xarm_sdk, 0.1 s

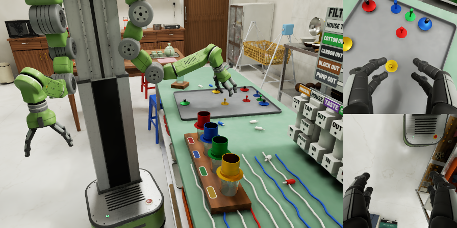R 358 -286 94, 0 0 -100, 0 100 0, 126, tips 18 -74 147, 18 74 147, -18 74 147, -18 -74 147. L 186 630 94, -4 46 -89, 100 9 1, 56, tips 19 36 147, 18 -36 147, -18 -36 147, -18 35 146. Base. Camera 1279 -163 579, -84 34 -42, 39 92 -4
right.set_servo_cartesian([357.8, -286.3, 94.0, -180.0, 0.0, -180.0])
right.set_gripper_position(850)
right.move_thumb(18.4, -73.8, 146.7)
right.move_index(18.4, 73.6, 146.7)
right.move_middle(-18.4, 73.6, 146.7)
right.move_ring(-18.4, -73.6, 146.7)
left.set_servo_cartesian([186.0, 629.7, 93.9, 179.6, -27.3, 95.5])
left.set_gripper_position(377)
left.move_thumb(18.7, 35.7, 146.7)
left.move_index(18.4, -36.2, 146.9)
left.move_middle(-18.4, -35.6, 146.9)
left.move_ring(-18.4, 35.3, 146.1)
base.move(0.0, 0.0, 0.0)

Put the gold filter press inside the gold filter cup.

left.set_servo_cartesian([159.3, 643.1, 85.6, 179.8, -29.8, 99.4])
left.set_gripper_position(376)
left.move_index(18.4, -36.1, 147.0)
left.move_middle(-18.4, -35.5, 147.0)
left.move_ring(-18.4, 35.6, 146.1)
base.move(-0.2, 0.0, 0.0)
